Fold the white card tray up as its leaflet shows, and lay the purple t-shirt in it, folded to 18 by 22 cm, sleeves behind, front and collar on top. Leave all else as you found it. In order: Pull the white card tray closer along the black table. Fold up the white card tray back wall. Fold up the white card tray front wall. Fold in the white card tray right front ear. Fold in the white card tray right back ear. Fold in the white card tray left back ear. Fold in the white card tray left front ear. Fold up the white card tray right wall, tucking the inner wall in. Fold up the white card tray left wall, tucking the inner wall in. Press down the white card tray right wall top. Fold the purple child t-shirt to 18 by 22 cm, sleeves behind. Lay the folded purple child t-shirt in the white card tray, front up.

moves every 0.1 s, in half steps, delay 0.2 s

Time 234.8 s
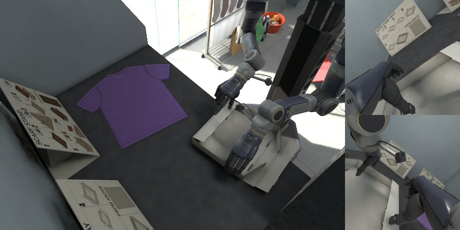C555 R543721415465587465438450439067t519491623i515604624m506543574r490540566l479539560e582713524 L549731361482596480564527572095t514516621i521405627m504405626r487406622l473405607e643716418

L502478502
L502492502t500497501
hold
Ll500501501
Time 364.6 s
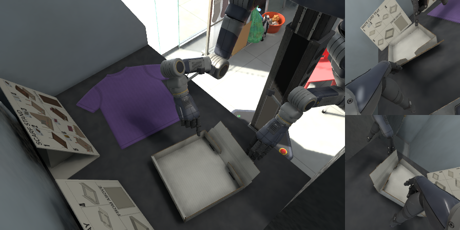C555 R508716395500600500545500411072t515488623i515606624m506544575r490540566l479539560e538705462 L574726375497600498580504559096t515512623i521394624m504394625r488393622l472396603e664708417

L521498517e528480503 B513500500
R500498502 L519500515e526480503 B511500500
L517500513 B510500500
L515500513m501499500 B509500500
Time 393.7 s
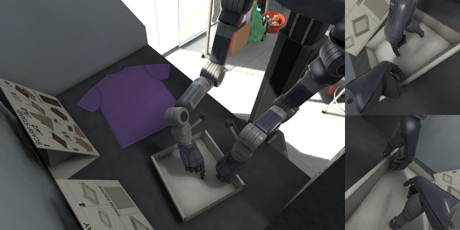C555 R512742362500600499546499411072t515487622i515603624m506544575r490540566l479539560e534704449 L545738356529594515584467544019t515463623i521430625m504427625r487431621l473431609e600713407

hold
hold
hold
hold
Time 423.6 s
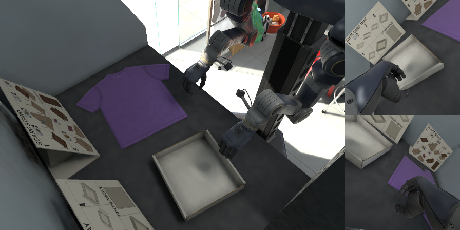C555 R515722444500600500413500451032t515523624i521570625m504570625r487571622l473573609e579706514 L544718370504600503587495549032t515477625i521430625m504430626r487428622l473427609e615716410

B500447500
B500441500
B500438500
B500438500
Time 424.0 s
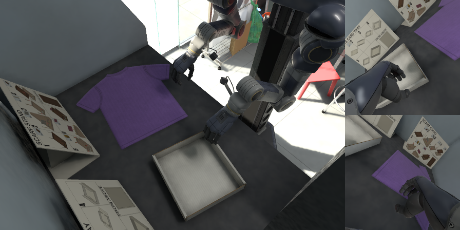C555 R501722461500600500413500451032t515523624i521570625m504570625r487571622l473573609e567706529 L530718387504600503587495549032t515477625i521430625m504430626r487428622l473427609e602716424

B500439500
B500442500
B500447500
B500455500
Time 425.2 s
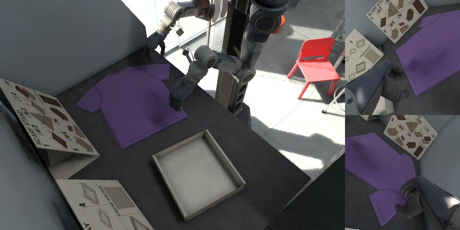C555 R471722498500600500413500451032t515523624i521570625m504570625r487571622l473573609e534706568 L499718424505600503587495549032t515477625i521430625m504430626r487428622l473427609e570716463

hold
hold
hold
R508512504 L502516502500500502500
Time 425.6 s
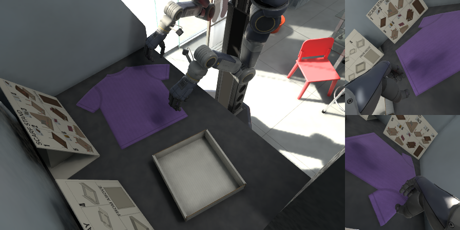C555 R470722498500600500413500451032t515523624i521570625m504570625r487571622l473573609e534706568 L498718424505600503587495549032t515477625i521430625m504430626r487428622l473427609e570716463

R512528510 L500534504498500502500
R514532511 L502540504496498504500
R514532511 L502540504
R514532511 L500540502498500504500
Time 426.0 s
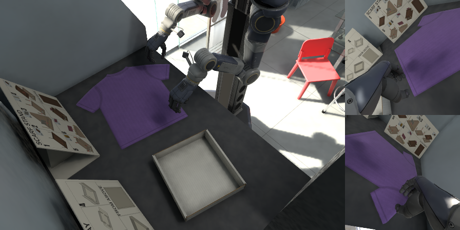C555 R472726499500600500413500451032t515523624i521570625m504570625r487571622l473573609e536703571 L498723425504600502587496549032t515477625i521430625m504430626r487428622l473427609e574716462

R512532510500498500500 L500540502498500504500
R512532508 L500540504
R510532508 L500540502498498502500
R504534504 L500538500
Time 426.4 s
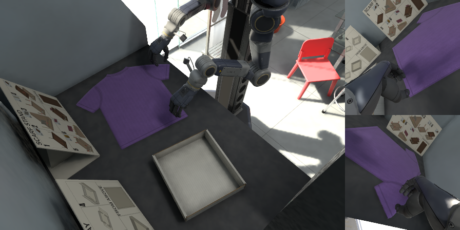C555 R475733501500600500413500450032t515523624i521570625m504570625r487571622l473573609e541697577 L498732425501600501587499550032t515477625i521430625m504430626r487428622l473427609e585716460

R500532502 L502536502
R500520500 L502522502
hold
L500500500
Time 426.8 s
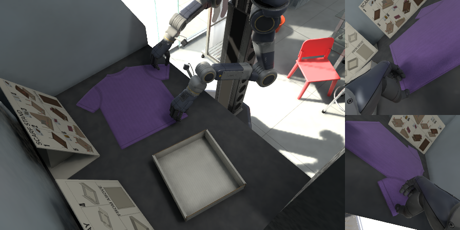C555 R475741502500600500413500450032t515523624i521570625m504570625r487571622l473573609e543694579 L498741425500600500586500551032t515477625i521430625m504430626r487428622l473427609e592714457

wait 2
R502502502 L502502500
R502504502 L502504500
R500506500 L502504502
R500506500 L502504502
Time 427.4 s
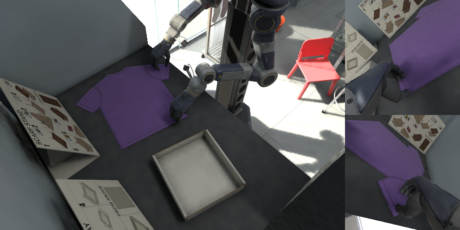C555 R476741502500600500413500450032t515523624i521570625m504570625r487571622l473573609e543694579 L498741425500600500586500550032t515477625i521430625m504430626r487428622l473427609e592714457

R500506502 L500504500
L500504500
hold
Li499500501m500499500
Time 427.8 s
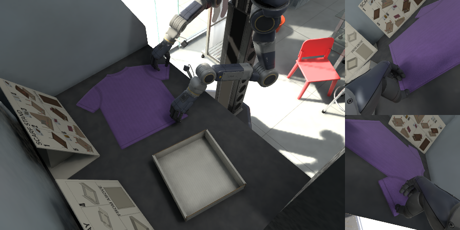C555 R475742502500600500413500450032t515523624i521570625m504570625r487571622l473573609e543694579 L498742425500600500586500550032t515477625i521429625m504430625r487428622l473427609e592714457

hold
Rt499501500 Lm499499500
R500506500t500505500i500497500m500497500r500496500l500496500 Lt501494500i500505500m500504500r500504500l499504500
Ri500496500m500496500r500495500 L500506498i500507500m500505500r500505500l499505500
R496504498t500506500i500496500m500495500r500495500l500495500 L498506498t500494500i500508499m500505500r500505500l500505500
Rt500501499i500495500m500495500r500495500l500495500 L498506498t500495500i500509499m500505500r500505500l500505500
R494504498i500495500m500495500r500495500l500495500 L498506498t500495500i500504499m500505500r500505500l500505500
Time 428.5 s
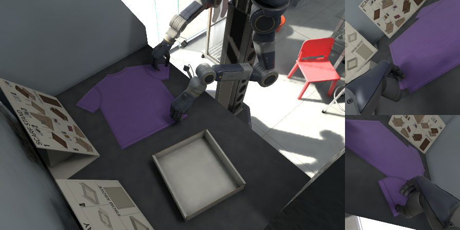C555 R475742502500600500413500450030t515523625i521569625m504568625r487568622l473570609e543694579 L498741425499600500586501550026t515473625i521432626m504433625r487432622l472430609e592714457

R494504498i500495500m500495500r500495500l500495500 L498506498t500494499m500505500r500505500l500504500
R496504498t500501500i500495500m500495500r500495500l500495500 L498506498t500494500m500505500r500505500l500504500
R496506498i500495500m500495500r500495500l500494500 L496506496t500498500i500501500m500505500r500505500l500504500
R496506498i500495500m500495500r500495500l500494500 L496506496t500498499m500506500r500505500l500504500
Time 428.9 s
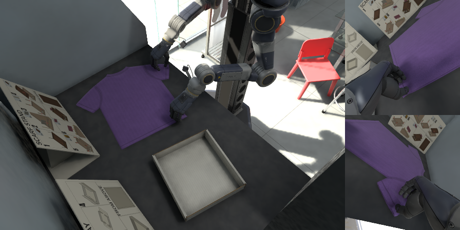C555 R474742501500600500413500450024t515523624i521563625m504562625r487562622l472564609e542696578 L497741425500600500586501550017t515470625i521436626m504438625r487438622l472436609e591715458

R496506498t500501500i500495500m500495500r500495500l500494500 L494506494m500506500r500505500l500504500
R496506498i500494500m500495500r500495500l500494500 L494506494m500506500r500505500l500504500
Ri500494500m500495500r500494500l500494500 Lm500506499r500505500l500504500
R500506500i500494500m500495500r500494500l501494500 Lm500506499r500506500l500504500
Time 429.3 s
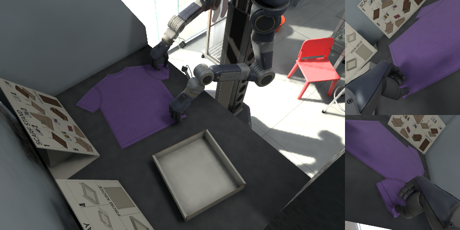C555 R473742500500600500413499450020t515521625i521557626m504556625r487555622l472556610e542697577 L496741424500600500586500550014t515471625i521438625m504445626r487444622l472441609e589715459

Ri500493499m500494500r500495500 Lm500506500r500506500l500504500
Rt500506500i500496499m500499500 Lt501484495i500506498m501503498r501500500l500502500
Rt501520496i499491497m500496498 Lt503471489i500514495m501506496
Rt503535489i498485493m501491495 Lt505464482i499519492m501509494r500498500
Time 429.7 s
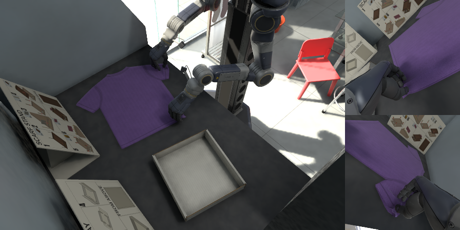C555 R472742500500600500413499450014t515522625i521551626m504550626r487548622l472549610e541697577 L495741424500600500586500550010t515470625i521439625m504450626r487451622l472447609e588715459

R502506502t505540482i498482490m501488494 Lt504471485i499514494
Rt505533484i497482490m501491496 Ll500501500
Rm500491496 L502504500t504471485i500515494m501511495r500501500
Ll500502500
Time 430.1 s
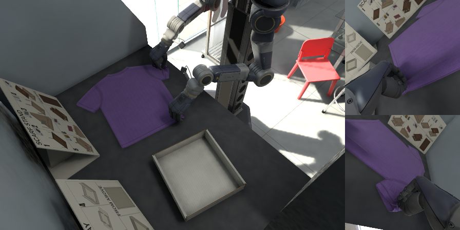C555 R473742500500600500413500450000t514536623i521546624m505546623r487547622l473549610e541697577 L495742424500600500586500550000t516458622i520445623m504450625r487450622l472447609e588715459

Rt505532484 Lt504471484m500512494r500502500
hold
Rt505532484
Lt502470484
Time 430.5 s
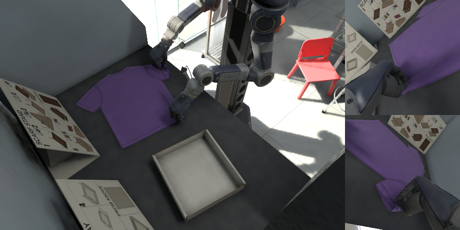C555 R473742500500600500413500450000t515537622i522546624m505545624r487547622l473549610e541697577 L495742423500600499586500551000t518458622i523445624m506450625r487451622l472449609e589715459

R500502500t505532484 L500504502
R494490498 L498500500i497516493l500501500
R486478495 L496496498m499512494
R480470489t505532484 L494492498m499512494
R475466485 L494488496r500501500
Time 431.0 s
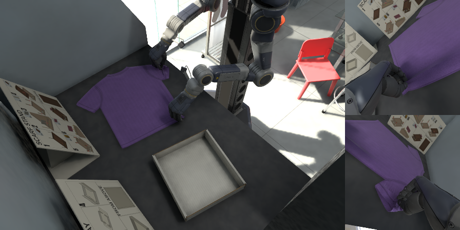C555 R472741500500600500413500450000t515538622i522546624m505545624r487547622l473549610e541698576 L495741423500600500586500550000t518458622i524445624m506451625r487452622l472450609e588715459

R473464485 L492486494t502471484i496518493m501510495l500501500
R471464483 L492486494m501510495
R469462483 L492486494t502473484
R467462481 L490484494t503474485
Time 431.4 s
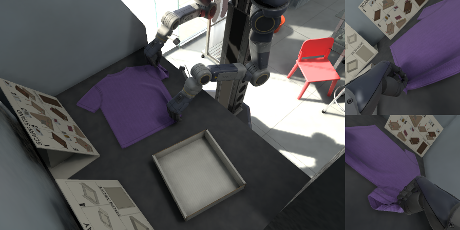C555 R466733497500600500413500450000t515538623i522547624m505545625r487547622l473549610e536704570 L493739422500600500586500550000t517453621i526446624m503454624r487453622l473451609e584716460

R467464481 L490486494502500498500t503489494
R469468483502500498500 L492488494t503494497i496506497
R484482491
L500498502t504494496i497507496m500497500r500496500l500496500
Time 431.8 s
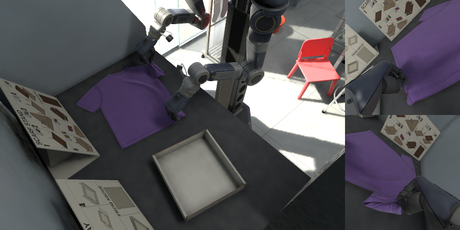C555 R458725492500600500413500450000t515538623i522547624m505545625r487547622l473549610e526712559 L491736421501600501586499550000t516436613i524455621m505462621r487453622l473451609e579716461

L502498504500500500500t505494496i498509496
L502498502m500498500
Lt502500500i499506496m500497501
Lt501507505i500503498m499494503
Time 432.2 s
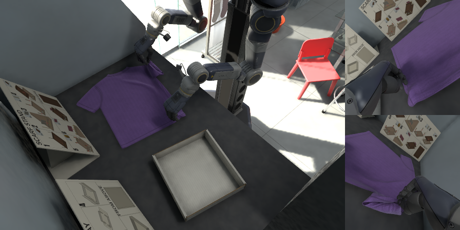C555 R457724492501600501414501450000t515538623i522547624m505545625r487547622l473549610e522713554 L490735421501600501586498550000t515435612i522453622m505461619r487450622l473448609e577716462

Lt500514509i500498500m498492505
Lt498522512i500493502m498490505
L502498502t498524512i501493502m498490505
R488488492502500496500 L508486496t498530512i502489502m497486505r500494501l498494502
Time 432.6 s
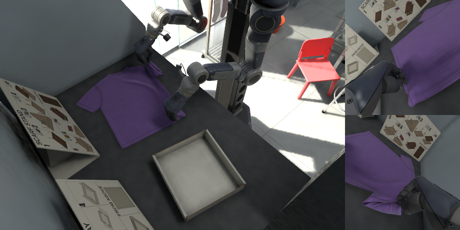C555 R457724492501600501414501450000t515538623i522547624m505545625r487547622l473549610e522713554 L490736421501600501586498550000t515435614i523452622m505460620r487449622l473447609e577716462

R471476483506500490500 L514470487498500502500t497540512i502475503m496473506r500484501l497481503
R463474477508500488500 L513462483t496551509i502467502m498462504r499468500l499471501
R461476478508500488500 L515462481i503471501m499469502r500476500l501475499
R463490477508500488500 L519464483t501522499i500484499m500486499r500487499l502485498
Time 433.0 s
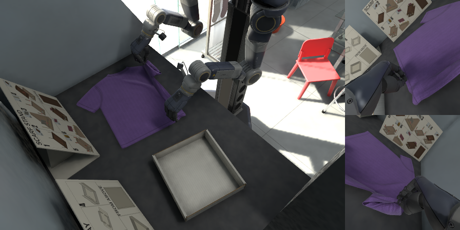C555 R453721489506600503414507450000t515538623i522547624m505545625r487547622l473549610e516715547 L492731419500600500586500550007t513460626i525435625m501440626r487437623l470434612e576716462

R463508479508500488500 L521464483t502510498i498494500m501491499r501493499l502492498
R461520480508500488500 L521464483t502505498i497498500m502494499
R461524478506500488500 L519466481
R463528477506500490500 L514478487t501500499i498500500m501499500
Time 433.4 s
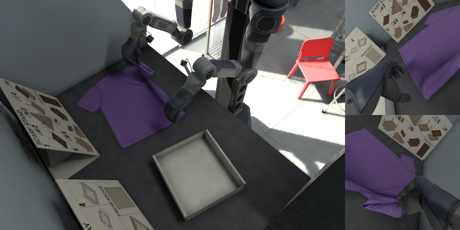C555 R444720484516598510415518451000t515539623i522547625m505545625r487547622l473549610e502716533 L496723415500600500586500550063t512492626i524413624m502415625r487416622l472412610e571716463

R465532479506500490500
R465534481506500490500 Lt501500500i499501501
R467534481506500490500 Lt501500500
R469534481506500490500 Lt502500499m501501500
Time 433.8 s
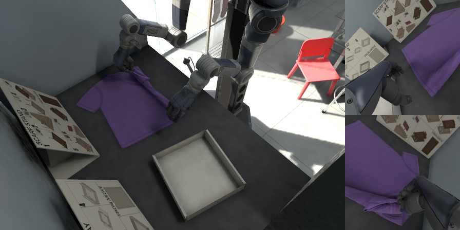C555 R436727479525596514417529452000t515539623i522547625m505545625r487547622l473549610e495714526 L498720412500600500586500550065t513493625i522413624m503413625r488414622l473411609e567716463

R469534483506500492500 Li499501500
R473530485506500494500 Li499500500
R477526487504500494500
R488516492
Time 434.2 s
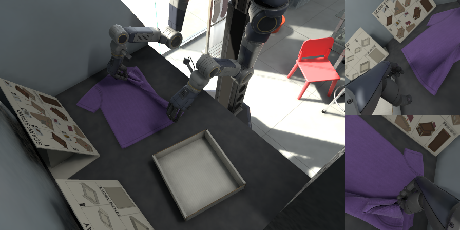C555 R429735475532593519420538453000t515539622i522547625m504546625r487547622l473549610e489711521 L498720413500600500586500550064t515493624i521414625m504414625r488414622l473411609e567716463

hold
hold
hold
hold
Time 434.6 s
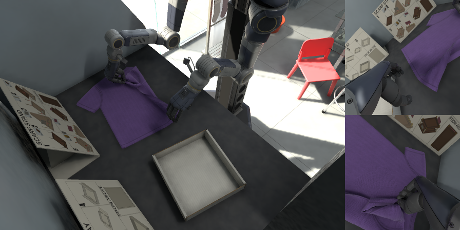C555 R427738474535592520421540454000t515539622i522547625m504546625r487547622l473549610e486710519 L498720413500600500586500550064t515493624i521413625m504414625r488414622l473411609e567716463

hold
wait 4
L497504518492494508500t500494500i500505500m500506500r500505500l500505500
L491508534485488519500m500510500l500510500
L492508540483486521500t500494500i500505500m500505500r500505500l500504500
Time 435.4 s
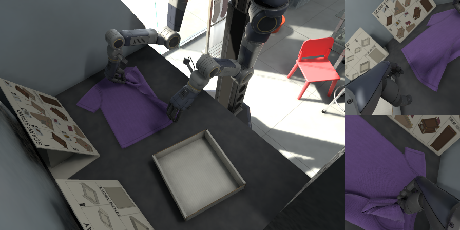C555 R427738474534592520421540454000t515539622i522547625m504546625r487547622l473549610e486710520 L498720413500600499586501551064t515493624i521414625m504414625r488414622l473411609e567716463

L490510542483486521500t500495500i500505500m500504500r500505500l499504500
R500500500 L488512541483486521500i500505500
L488510541483486521500t500497500i500502500m500501500r500503500l500503500
L488510543485484521500t501486498i500507499m500504499
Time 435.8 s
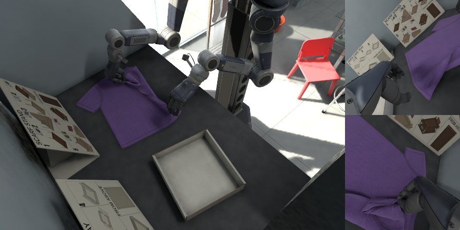C555 R427737474534592520421540454000t515539622i522547625m504546625r487547622l473549610e486710520 L495722421486598485579520558048t515485624i521421625m504422625r488421622l472419609e588715458

L488512543485484521500t500497500i500502500m500501500
L488512541483486521500t500489498i500507499m500504499
L488510541483486523500t499506501i500498501m500499501
L488512539483486521500
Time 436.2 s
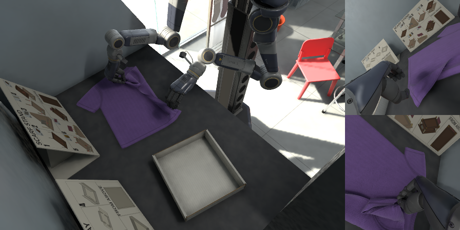C555 R427738474534592520421540454000t515539622i522547625m504546625r487547622l473549610e486710520 L491725430473592471567539563037t516477623i521426625m504425625r488423622l473421609e597713452

L485514535483486521500
L485518531483484519500m500499500
L485524527481484517500
L483528523479484517500
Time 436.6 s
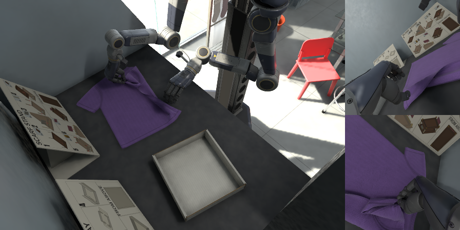C555 R427738474534592520421540454000t515539622i522547625m504546625r487547622l473549610e486710520 L487728438463580453551559563043t515482624i521424626m504424626r488423622l473421609e593714451

L483530519481486515500
L484532513486490511500
L486532507490494506500
L490520496496496502500
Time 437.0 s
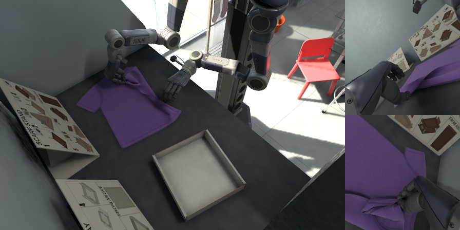C555 R427738474534592520421540454000t515539622i522547625m504546625r487547622l473549610e486710520 L483733441461569440538572558043t515482624i521424626m504424625r488423622l473421609e586715453

L491506486
L493500480
L493500482
L491498484
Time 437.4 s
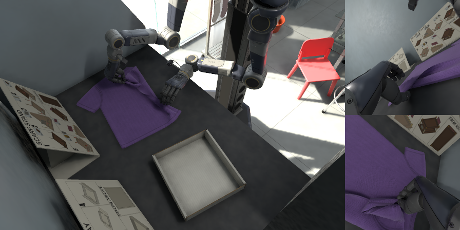C555 R427738474534592520421540454000t515539622i522547625m504546625r487547622l473549610e486710520 L481737440461567437535574557043t515482624i521424626m504424625r488423622l473421609e582716456

L491498482
L497500482
L503500486
L509498486
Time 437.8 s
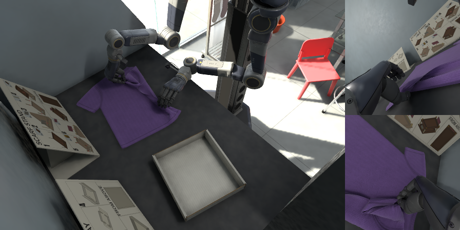C555 R427738474534592520421540454000t515539622i522547625m504546625r487547622l473549610e486710520 L479737436461567437536574557043t515482624i521424626m504424625r488423622l473421609e582716456

L515498485
L518498487
L516500487
L516500487
